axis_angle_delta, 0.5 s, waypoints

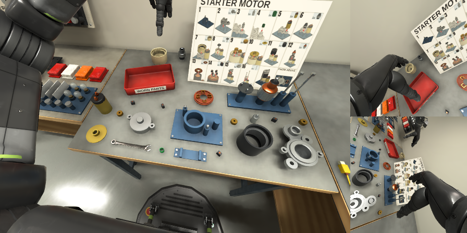R 397 -318 1116, 31 -2 -95, 53 84 15, 96, tips 15 -12 123, 21 106 124, 4 106 125, -13 107 122, -28 104 102. L 590 131 1073, 0 0 -100, -100 0 0, 96, tips 15 12 123, 21 -106 124, 4 -106 125, -13 -107 122, -28 -104 102. Base. Camera 140 12 1265, 53 12 -84, 17 -98 -3

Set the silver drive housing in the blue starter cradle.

right position: -6.7 0.4 -1.3; rotation: 0.03 0.98 0.18 18.2; thumb: 0.0 0.0 0.0
left position: 0.0 0.0 0.0; rotation: -0.64 -0.77 0.04 0.1
base: 0.0 0.0 0.0
